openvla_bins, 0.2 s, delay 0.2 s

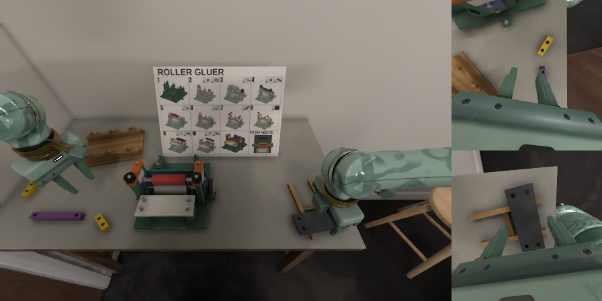R 261 167 487, 20 63 75, 16 74 -65, 74. L -362 79 469, 0 66 75, -45 67 -59, 35. Base. Head 0 49. Camera 535, 0 -66 -75

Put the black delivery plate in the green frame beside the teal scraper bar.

128 134 137 130 127 127 171 128 128 128 128 128 128 82 128 128 128 128 128
